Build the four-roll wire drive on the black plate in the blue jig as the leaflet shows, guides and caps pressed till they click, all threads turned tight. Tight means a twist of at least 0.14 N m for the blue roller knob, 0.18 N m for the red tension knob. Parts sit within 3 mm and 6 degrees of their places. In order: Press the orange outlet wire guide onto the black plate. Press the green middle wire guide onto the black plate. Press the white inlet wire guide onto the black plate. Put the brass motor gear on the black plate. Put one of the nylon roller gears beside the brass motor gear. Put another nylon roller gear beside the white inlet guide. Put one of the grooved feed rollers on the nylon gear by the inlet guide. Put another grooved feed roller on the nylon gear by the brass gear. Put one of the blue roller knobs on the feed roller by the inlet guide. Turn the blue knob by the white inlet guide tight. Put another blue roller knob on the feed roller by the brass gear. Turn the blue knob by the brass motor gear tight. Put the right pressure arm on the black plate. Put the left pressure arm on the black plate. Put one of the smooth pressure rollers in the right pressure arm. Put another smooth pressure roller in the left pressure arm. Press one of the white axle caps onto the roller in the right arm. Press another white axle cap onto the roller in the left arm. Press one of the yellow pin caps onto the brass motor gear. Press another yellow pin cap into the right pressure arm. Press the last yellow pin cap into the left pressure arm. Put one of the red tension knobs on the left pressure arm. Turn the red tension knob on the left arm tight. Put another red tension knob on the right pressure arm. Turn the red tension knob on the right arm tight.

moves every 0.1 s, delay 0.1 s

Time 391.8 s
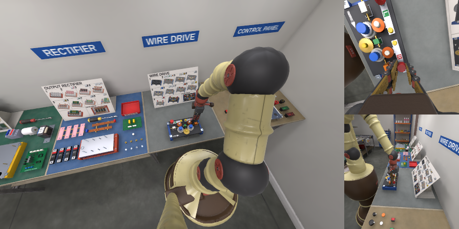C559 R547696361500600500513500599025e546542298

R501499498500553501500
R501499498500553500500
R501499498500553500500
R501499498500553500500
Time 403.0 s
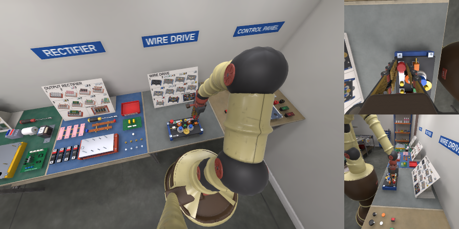C559 R547696361500600500523500403032e545542299

hold
R500493499
R500480499500499500500
R500470498501495500500
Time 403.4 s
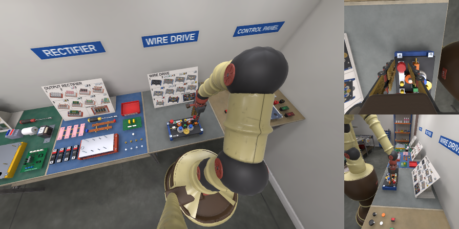C559 R547695361500600500523500403040e545542299

R498469496500489500500
R496472495500484500500
R494476496500481500500
R493478495500481500500
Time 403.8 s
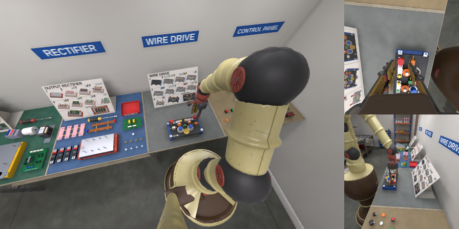C559 R546684361500600501536501407040e545537289

R493480494499481500500
R493481494499481500500
R493482494499481500500
R493483494500481500500
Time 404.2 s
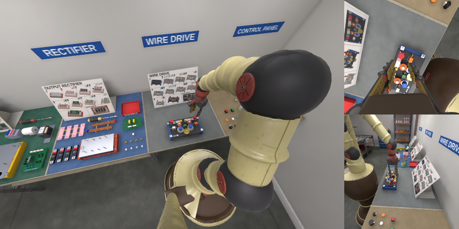C559 R543675359501600501561500421040e544534282

R493483494500481501500
R493483494500481501500
R493484494499481500500
R493484494500481500500
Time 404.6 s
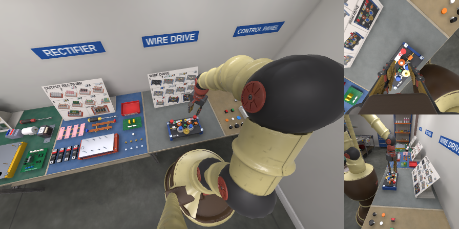C559 R540669357500600501580500441040e543532276

R493484494500481500500
R493483493500481500500
R492482493499481500500
R492482493499481500500
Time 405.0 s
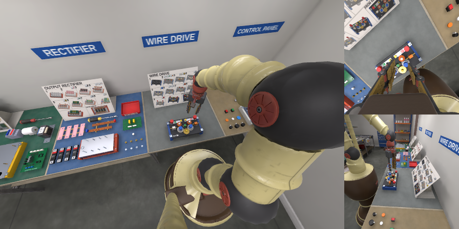C559 R536662354500600501594500465040e543530270

R492482494500481500500
R493481494500482501500
R493481493500483501500
R494482494500485500500
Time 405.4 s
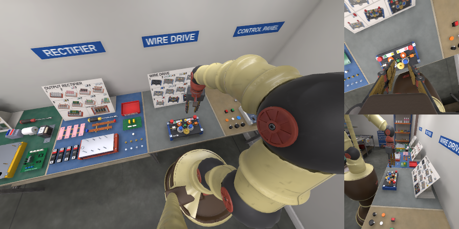C559 R533655352500600501600500493040e544529264

R495484496500488500500
R497486497499492500500
R499490498499495500500
R501494499500497500500
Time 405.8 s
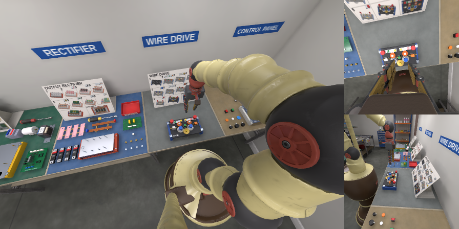C559 R530649351500600501599499511040e544528260

hold
R501498499
R501498499
hold
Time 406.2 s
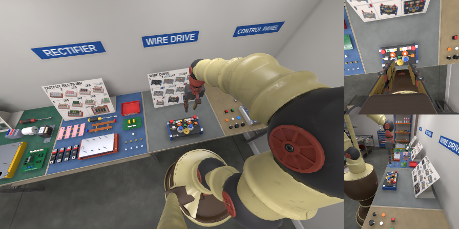C559 R530647351501600501599499513040e544528259

hold
hold
hold
hold
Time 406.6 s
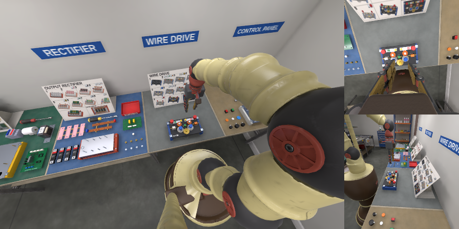C559 R530647351501600500599499513040e544528259

hold
hold
hold
hold
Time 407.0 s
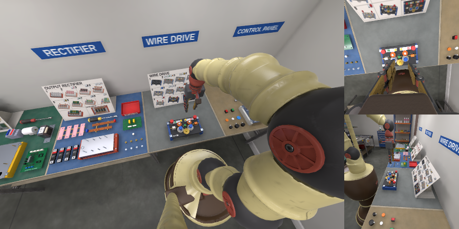C559 R530647351501600500599499513040e544528259

done
